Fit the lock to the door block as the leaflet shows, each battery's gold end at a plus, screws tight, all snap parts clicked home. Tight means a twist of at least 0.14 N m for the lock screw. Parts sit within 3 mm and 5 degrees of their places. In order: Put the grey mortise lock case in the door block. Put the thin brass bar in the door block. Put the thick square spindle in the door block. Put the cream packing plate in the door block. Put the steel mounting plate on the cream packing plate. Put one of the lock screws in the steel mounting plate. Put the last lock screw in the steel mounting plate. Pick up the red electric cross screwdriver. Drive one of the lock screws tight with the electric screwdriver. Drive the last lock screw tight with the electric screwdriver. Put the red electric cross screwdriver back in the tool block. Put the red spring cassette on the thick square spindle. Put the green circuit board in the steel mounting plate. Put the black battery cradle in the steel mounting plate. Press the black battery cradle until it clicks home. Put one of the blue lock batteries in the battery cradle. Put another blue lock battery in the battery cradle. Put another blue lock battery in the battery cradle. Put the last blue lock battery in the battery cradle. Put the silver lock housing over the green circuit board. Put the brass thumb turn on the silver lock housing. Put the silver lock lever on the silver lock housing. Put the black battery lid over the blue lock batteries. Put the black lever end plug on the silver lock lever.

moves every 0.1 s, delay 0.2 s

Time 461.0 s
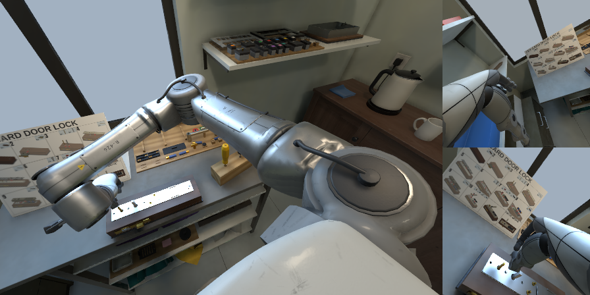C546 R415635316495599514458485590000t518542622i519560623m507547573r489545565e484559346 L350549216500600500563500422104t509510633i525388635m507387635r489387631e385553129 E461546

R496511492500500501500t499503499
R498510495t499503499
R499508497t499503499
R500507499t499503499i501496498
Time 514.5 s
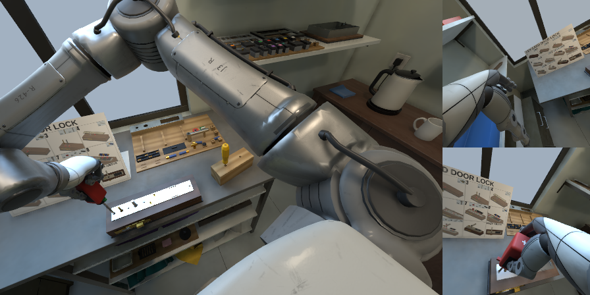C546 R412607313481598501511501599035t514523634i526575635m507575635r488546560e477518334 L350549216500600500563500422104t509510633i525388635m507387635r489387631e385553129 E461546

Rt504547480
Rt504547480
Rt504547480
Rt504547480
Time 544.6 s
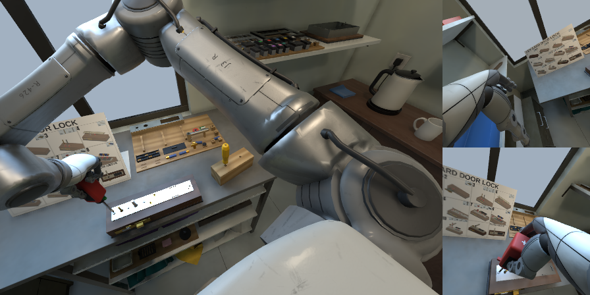C546 R412606313480598500503501600035t514523634i524575636m507575635r488546560e480516335 L350549216500600500563500422104t509510633i525388635m507387635r489387631e385553129 E461546

Rt508547480
Rt508547480
Rt508547480
Rt508547480
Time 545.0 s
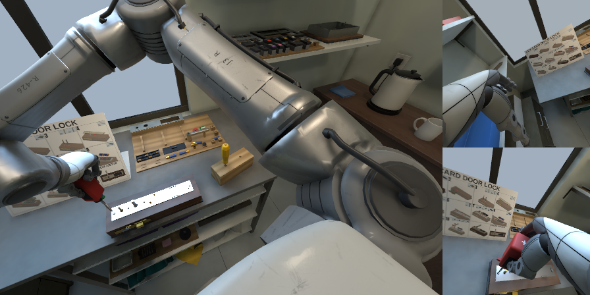C546 R412604313480598500501501600035t514523634i526574636m507575635r488546560e480515336 L350549216500600500563500422104t509510633i525388635m507387635r489387631e385553129 E461546

R502498500500501500500t508547480
R502499499500506500500t508547480
R502500498500511500500t508547480
R502502499500508500500t508547480
R501502500500503500500t508547480m499477490
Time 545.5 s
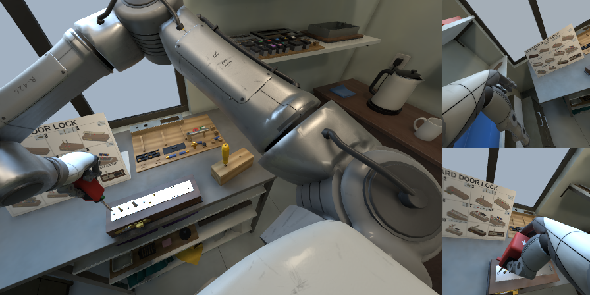C546 R412604312480598501509501600035t514523634i526574636m507575635r488546560e479516334 L350549216500600500563500422104t509510633i525388635m507387635r489387631e385553129 E461546

R502503500t508547480
R502503500t508547480
R502503500t508547480
R502501499t508547480
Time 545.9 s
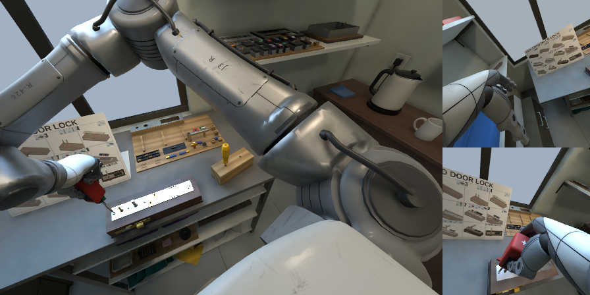C546 R412606313480598502512501599035t514523634i526574636m507575635r488546560e478517334 L350549216500600500563500422104t509510633i525388635m507387635r489387631e385553129 E461546

R502500499t508547480
Rt508547480
Rt508547480
Rt508547480
Rt508547480
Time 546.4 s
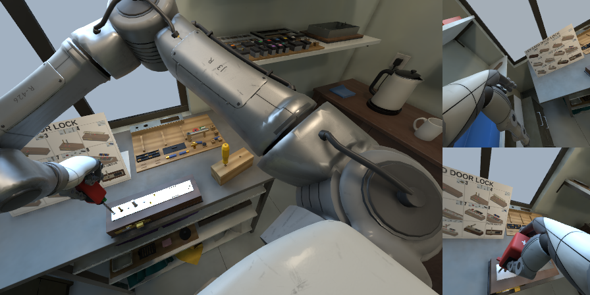C546 R412607313480598501512501599035t514523634i526574636m508575635r488546560e477518334 L350549216500600500563500422104t509510633i525388635m507387635r489387631e385553129 E461546

R501501500t508547480
R501502500t508547480
Rt508547480
R502503500t508547480
Rt508547480
Rt508547480
R501503500t508547480
Rt508547480
Rt508547480
Rt508547480
Rt508547480
Rt508547480
Rt508547480
Rt508547480
R502504500t508547480
Rt508547480
R501503500t508547480
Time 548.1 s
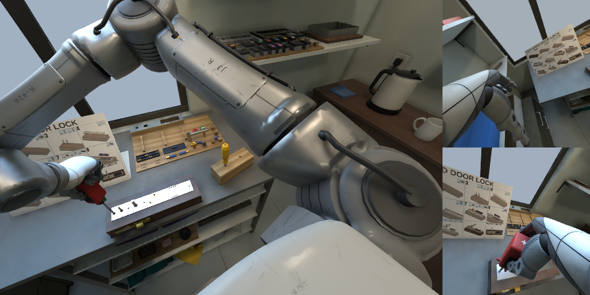C546 R412607313480598502512501599035t514523634i526574636m508575635r488546560e477518334 L350549216500600500563500422104t509510633i525388635m507387635r489387631e385553130 E461546

Rt508547480
Rt508547480
Rt508547480
Rt508547480
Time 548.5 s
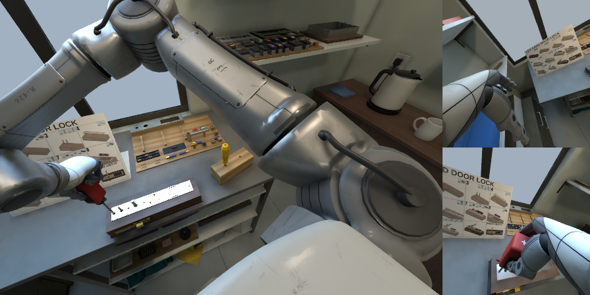C546 R412607313480598501511501599035t514523634i527574635m509576635r488546560e477518334 L350549216500600500563500422104t509510633i525388635m507387635r489387631e385553130 E461546

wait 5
R502504501
hold
hold
R502503500
hold
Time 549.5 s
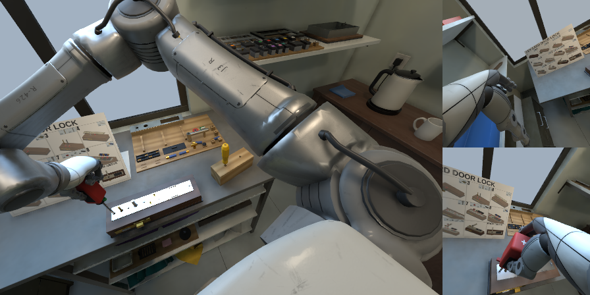C546 R412607313480598501510501599035t514523634i527574635m509575635r488546560e478518335 L350549216500600500563500422104t509510633i525388635m507387635r489387631e385553130 E461546

hold
R501504500
hold
hold
R501503500
hold
hold
R502504500
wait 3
R501503500
hold
hold
R502504500
hold
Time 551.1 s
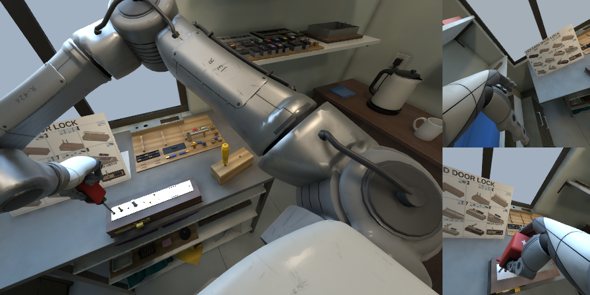C546 R412607313480598501511501599035t514523634i527574635m508575635r488546560e477518334 L350549216500600500563500422104t509510633i525388635m507387635r489387631e385553130 E461546

hold
R501503501500502500500
Rt511547480i495473490
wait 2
R502504500
R502504500500503500500t511547480
R502504500500504500500t511547480
Rt511547480
Rt511547480
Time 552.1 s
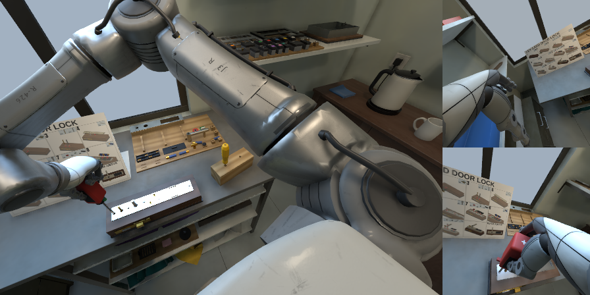C546 R412607313480598501511501599035t514523634i526574635m508575635r488546560e477518334 L350549216500600500563500422104t509510633i525388635m507387635r489387631e385553130 E461546

R501503500t511547480
Rt511547480
Rt511547480
Rt511547480
Rt511547480
R502504500t511547480
Rt511547480
Rt511547480
Rt511547480
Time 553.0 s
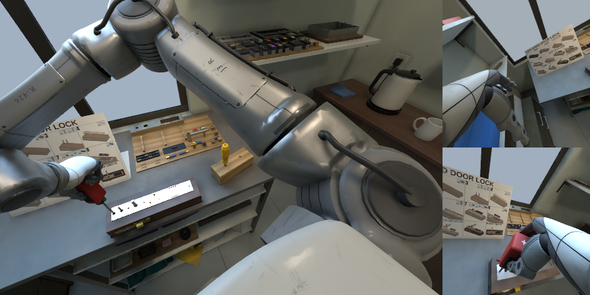C546 R412607313480598501512501599035t514523634i526574635m508575635r488546560e477518334 L350549216500600500563500422104t509510633i525388635m507387635r489387631e385553130 E461546

Rt511547480
R501503500t511547480
Rt512547480
Rt512547480
Rt512547480
Rt512547480
Rt512547480
Rt512547480
R502504500t512547480
Rt512547480
Rt512547480
Rt512547480
Rt512547480
Rt512547480
R501503500t512547480
Rt512548480
Rt512548480
Rt512548480m498476490
Rt512548480
